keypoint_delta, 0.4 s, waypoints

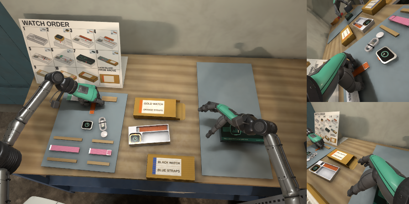R 184 798 336, -63 77 -10, -15 1 99, 95, tips 15 -8 124, 21 101 125, 4 102 125, -12 102 122, -28 99 105. L -290 902 464, 1 100 0, -100 1 5, 18, tips 17 -24 106, 17 -70 108, 6 -44 74, -10 -40 66, -21 -39 60. Base. Camera 907, -2 88 47, 100 2 0

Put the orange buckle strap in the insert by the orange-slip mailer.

R499498500503503503504503495t500500500i500500500m500501500r500501500l499502499 L501502500502499499493500500t501496501i500504500m501500500r501500500l501500500 B500500500
